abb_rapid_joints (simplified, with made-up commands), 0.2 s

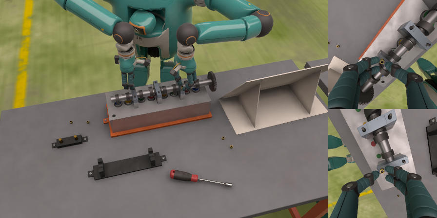R joints 126 40 -103 93 118 -70 69, 453 -18 175, 1 0 -100, 100 1 1, 13, tips 0 -16 145, 12 14 147, -12 14 146. L joints 87 64 -58 110 -84 98 -58, 435 185 173, 0 -1 -100, -55 -83 1, 12, tips 0 15 145, 12 -15 147, -12 -13 146. Torso joints 471. Base. Camera 1212 206 991, -62 -8 -78, -11 99 -1
T_ROB_R: MoveAbsJ [125.6,39.9,-102.9,93.3,118.3,-70.0,68.9], v10, fine, tool0;
T_ROB_R: g_MoveTo 12.9;
T_ROB_R: Set_thumb [0.0,-15.6,145.5];
T_ROB_R: Set_index [11.5,14.5,146.7];
T_ROB_R: Set_middle [-11.5,14.3,146.5];
T_ROB_L: MoveAbsJ [87.3,64.1,-58.3,110.0,-83.6,97.5,-58.0], v10, fine, tool0;
T_ROB_L: g_MoveTo 11.7;
T_ROB_L: Set_thumb [0.0,15.0,145.1];
T_ROB_L: Set_index [11.5,-14.8,146.7];
T_ROB_L: Set_middle [-11.5,-12.8,146.5];
Set_torso [471.3];
Set_base [0.0,0.0,0.0];

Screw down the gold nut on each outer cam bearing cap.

T_ROB_R: MoveAbsJ [122.0,40.3,-98.3,92.5,115.1,-73.2,41.5], v100, fine, tool0;
T_ROB_R: g_MoveTo 13.2;
T_ROB_R: Set_thumb [0.0,-15.3,145.4];
T_ROB_R: Set_index [11.5,14.6,146.5];
T_ROB_R: Set_middle [-11.5,14.3,146.0];
T_ROB_L: MoveAbsJ [88.0,63.9,-59.1,110.4,-83.6,97.0,-28.4], v20, fine, tool0;
T_ROB_L: g_MoveTo 12.4;
T_ROB_L: Set_thumb [0.0,14.4,144.8];
T_ROB_L: Set_index [11.5,-15.3,147.0];
T_ROB_L: Set_middle [-11.5,-14.0,146.8];
Set_base [0.1,0.1,0.0];
